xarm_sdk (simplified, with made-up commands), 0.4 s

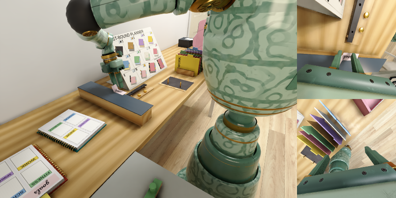R 465 -232 998, 0 0 -100, 0 -100 0, 110. L 373 415 863, -22 -13 -97, -84 -48 25, 30. Base. Camera -336 580 1232, 77 -35 -53, -42 -91 -1
right.set_servo_cartesian([465.2, -231.8, 997.7, 180.0, 0.1, -0.1])
right.set_gripper_position(850)
left.set_servo_cartesian([373.0, 414.7, 863.5, 165.3, -0.3, -60.5])
left.set_gripper_position(229)
base.move(0.0, 0.0, 0.0)

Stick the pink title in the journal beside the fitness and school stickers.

right.set_servo_cartesian([465.5, -231.9, 997.7, 180.0, 0.0, -0.1])
left.set_servo_cartesian([380.0, 417.9, 862.2, 165.3, -0.4, -60.6])
base.move(0.0, -0.1, 0.0)
